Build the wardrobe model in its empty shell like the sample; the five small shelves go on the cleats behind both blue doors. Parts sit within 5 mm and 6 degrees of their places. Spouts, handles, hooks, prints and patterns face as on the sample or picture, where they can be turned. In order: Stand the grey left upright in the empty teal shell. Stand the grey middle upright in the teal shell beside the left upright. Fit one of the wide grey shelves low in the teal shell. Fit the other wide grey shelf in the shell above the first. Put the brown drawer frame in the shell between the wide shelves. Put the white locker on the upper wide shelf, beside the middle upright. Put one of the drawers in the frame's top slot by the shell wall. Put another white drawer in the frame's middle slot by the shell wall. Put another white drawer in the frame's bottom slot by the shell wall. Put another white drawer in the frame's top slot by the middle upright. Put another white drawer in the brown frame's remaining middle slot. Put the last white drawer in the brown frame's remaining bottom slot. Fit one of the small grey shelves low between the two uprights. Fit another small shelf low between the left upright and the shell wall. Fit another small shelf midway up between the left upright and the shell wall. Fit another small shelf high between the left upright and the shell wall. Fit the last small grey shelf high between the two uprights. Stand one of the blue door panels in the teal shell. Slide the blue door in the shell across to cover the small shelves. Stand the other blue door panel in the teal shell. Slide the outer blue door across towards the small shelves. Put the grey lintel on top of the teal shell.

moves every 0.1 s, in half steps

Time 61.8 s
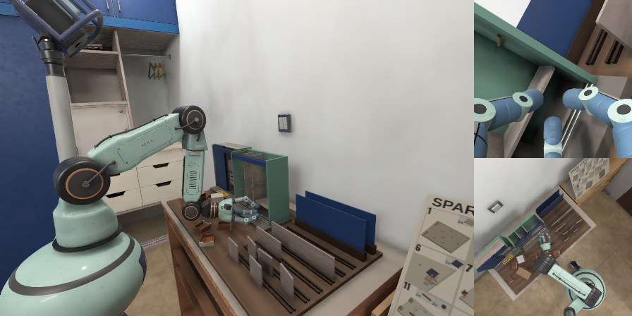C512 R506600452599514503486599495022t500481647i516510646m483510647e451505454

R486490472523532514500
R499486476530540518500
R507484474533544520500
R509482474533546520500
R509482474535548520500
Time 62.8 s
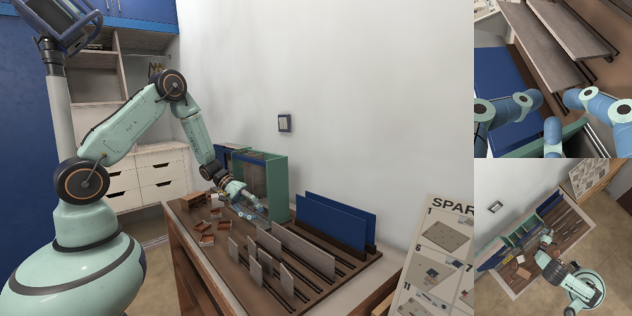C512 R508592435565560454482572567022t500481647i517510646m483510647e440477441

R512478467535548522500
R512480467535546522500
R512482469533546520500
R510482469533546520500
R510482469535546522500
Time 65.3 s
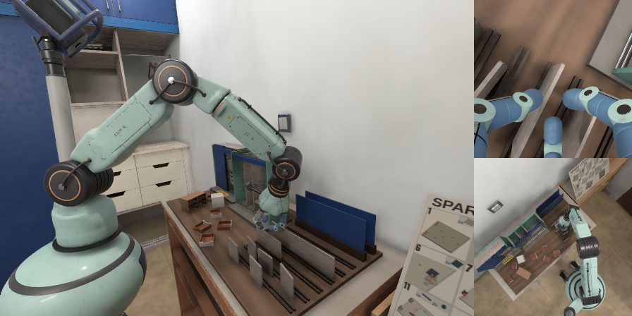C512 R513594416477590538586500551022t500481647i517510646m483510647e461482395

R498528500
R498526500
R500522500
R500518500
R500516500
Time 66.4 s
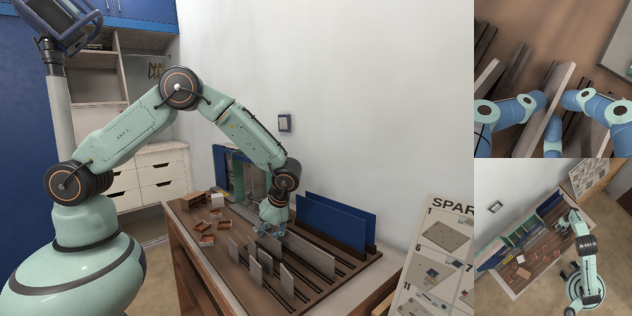C512 R512601416478590538586500551015t500485647i514508647m486508647e464486395

Rt500505500i496497500m505498500
Rt500505500i496497500m505498500
Rt500505500i496497500m505498500
Rt500500499i495497500m501499500
Rt500499499i495497499
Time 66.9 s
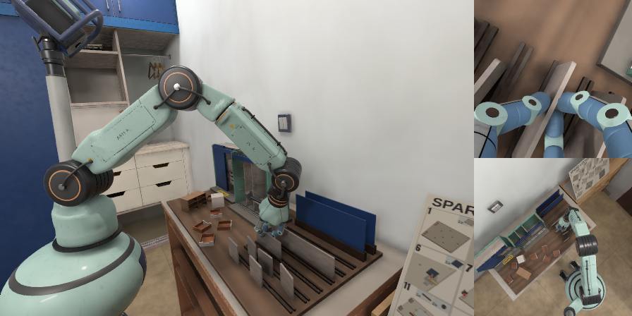C512 R512601416478590538586500551007t500488647i509506647m491507647e464486395

R500498500i495496499
R500492500t500511495i491494493m511493493
R500480500t500521490i482489486m522487485
R500460500t500526485i476485479m528483478
R498438500i477484480
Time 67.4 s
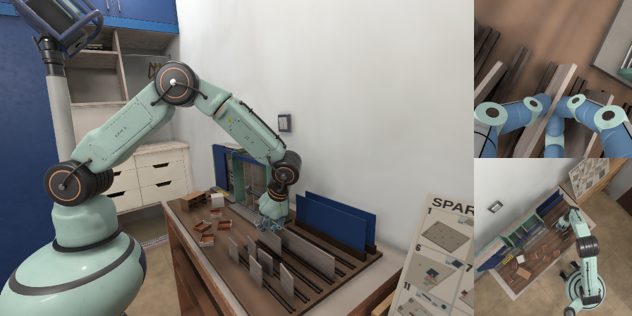C512 R512594416478590538586500550000t500490646i505505645m495505645e462483395

R498420500498500500500i476484479
R496414501496496499500m524484479
R486430503487484495500
R475458505474472491500
R465480509465462489500
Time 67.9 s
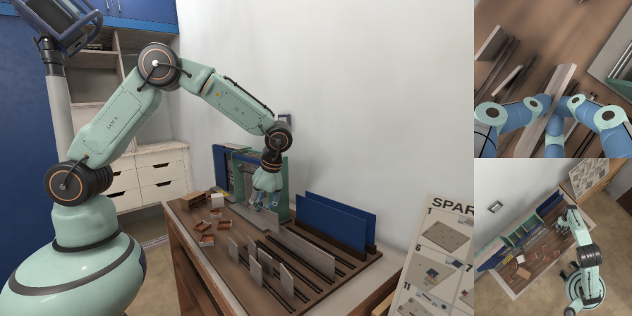C512 R508578416478595522578503562000t500490646i505505645m495505645e451471399

R463492509462458485500
R464494511460456484500
R465496511460456486500
R466498513458456486500
R468498515458456484500
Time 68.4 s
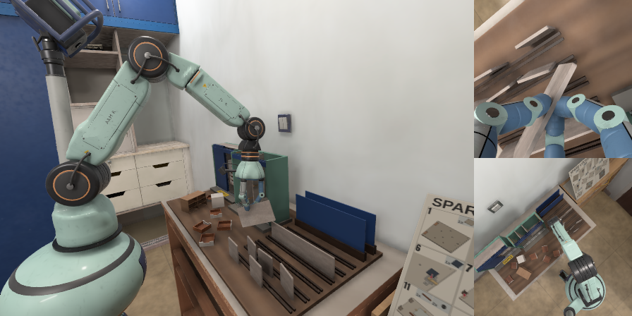C512 R499577417492597479549522584000t500490646i505505645m495505645e440463411

R471496516460456484500
R471498516460456484500
R473498516460456484500
R475500515458456484500
R477500517458456486500
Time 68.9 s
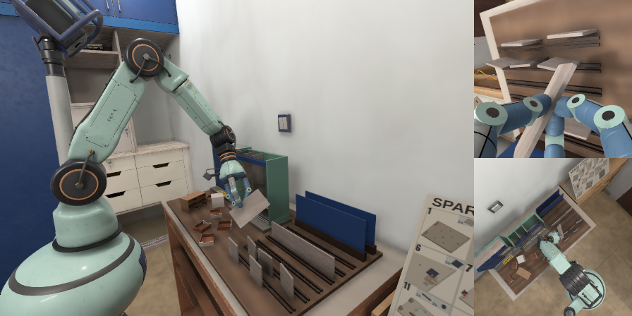C512 R492576420522582447519550585000t500490646i505505645m495505645e431460422

R479500518460456486500
R481500518460456484500
R481500518460456484500
R485500519460456484500
R488500521460456484500
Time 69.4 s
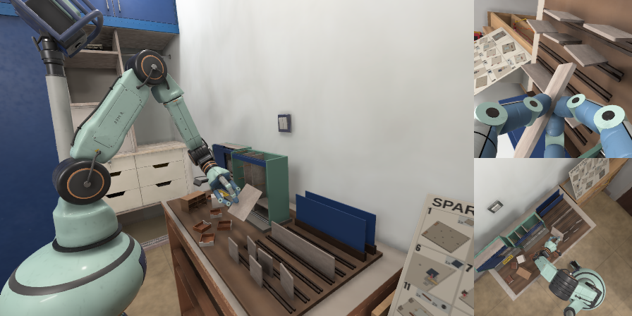C512 R489575425557553438497577563000t500490646i505505645m495505645e427464434

R490500522460456484500
R490500522460456484500
R492502522460456484500
R496502521460456484500
R498500523460456484500
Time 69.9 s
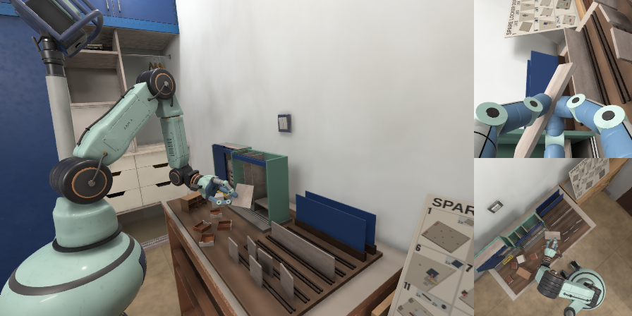C512 R488574432586521454491596527000t500490646i505505645m495505645e428474448

R499500525460456484500
R501502526460456484500
R505502525460456484500
R509500525460456484500
R511500526460456484500
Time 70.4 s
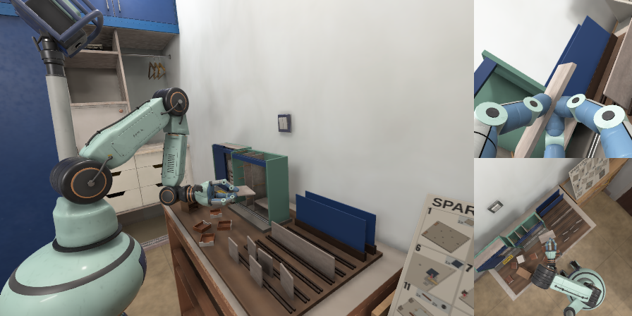C512 R490573440599497489502599488000t500490646i505505645m495505645e436489457

R518500529467462486500
R526502527475470489500
R531504524486482493500
R532504518493494497500
R520502510498498498500
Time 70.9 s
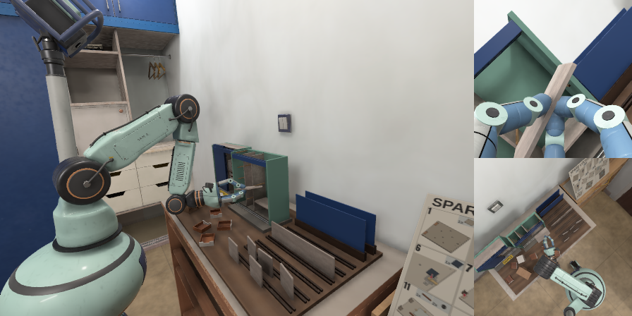C512 R496574447599490508512596473000t500490646i505505645m495505645e446496453

R507500503
hold
hold
R509500504501494504500
R518500509503490505500
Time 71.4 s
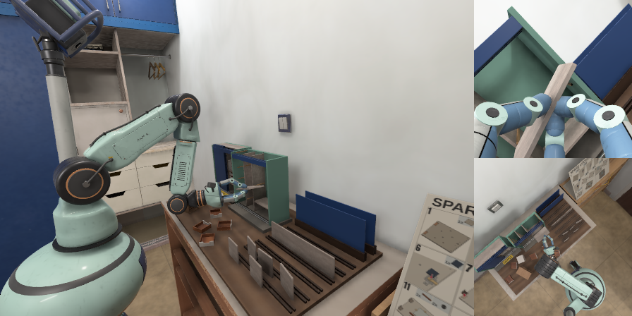C512 R498574448599491511512596474000t500490646i505505645m495505645e447495451

R522498510503492504500
R525498513500496502500
R528500517
R528500517
R528500517502500502500
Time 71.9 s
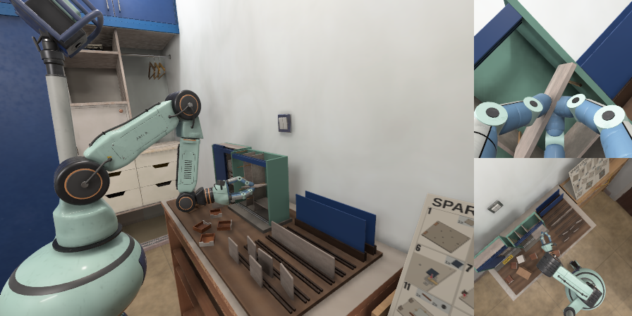C512 R505574452599492514511596475000t500490646i505505645m495505645e449493447

R528502517505500503500
R528508517509500506500
R528512517516500509500
R528514517519500513500
R527514515519500513500
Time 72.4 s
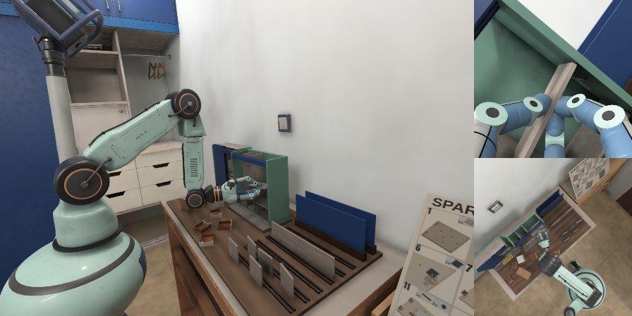C512 R513577457599498513504599487000t500490646i505505645m495505645e449492446

R527514515521500512500
R526514515519500513500
R519508513512500508500
R512504508
R507504503
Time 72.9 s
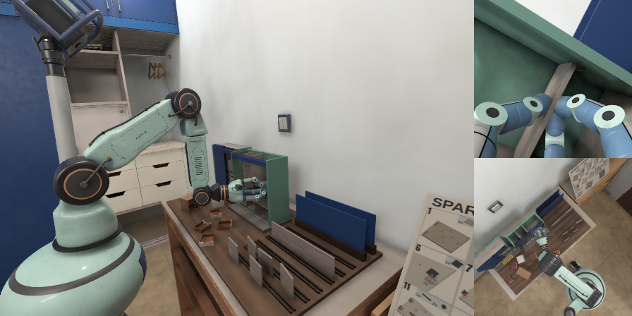C512 R518580460599503513497600499000t500490646i505505645m495505645e450492446

hold
hold
hold
Rt500512494i487491491m513491491
Rt500499500i499500500m501500500
Rt500498500i502501500m498501500
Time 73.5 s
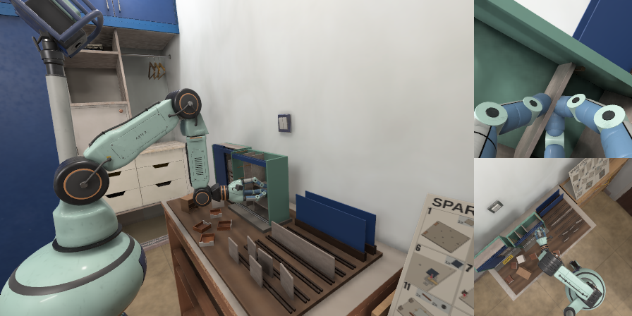C512 R518580460599503513497600499001t500489647i506505646m495506645e450492446

Rt500496500i503502500m497502500
Rt500493500i507503500m493503500
Rt500493499i507503500m493503500
Rt500496500i507502501m493502501
hold
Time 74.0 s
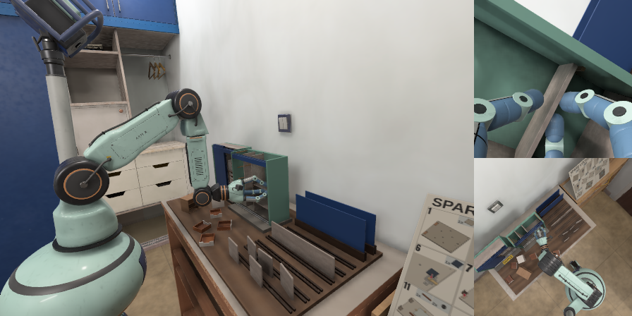C512 R518580460599503513497600499018t500481646i513509646m487509646e450492446

hold
R500504500
R500506500
R500506500m499500500
R500506500
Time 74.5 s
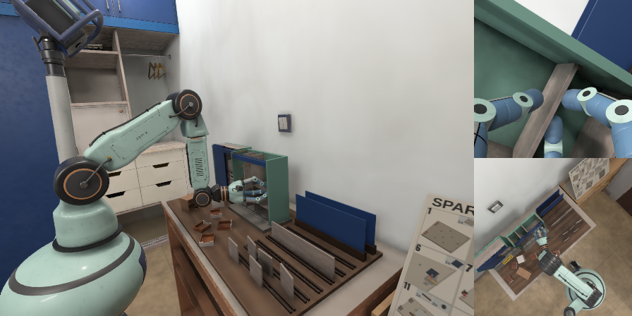C512 R518581460599503513497600499020t500481647i515509647m485509646e450493446

hold
hold
hold
R493500495
R484500491
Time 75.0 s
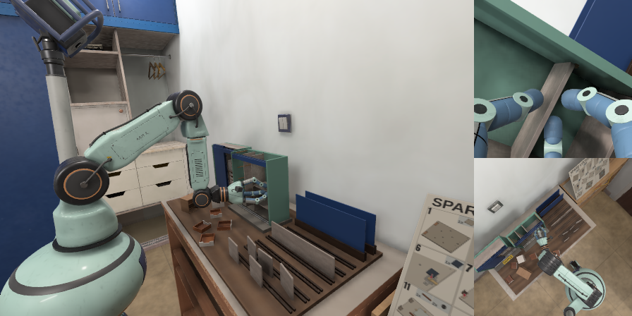C512 R517581459599503513497600499020t500481647i515509647m484509646e450493446

R474500485
R467500480
R456500474
R447500468
R447500470
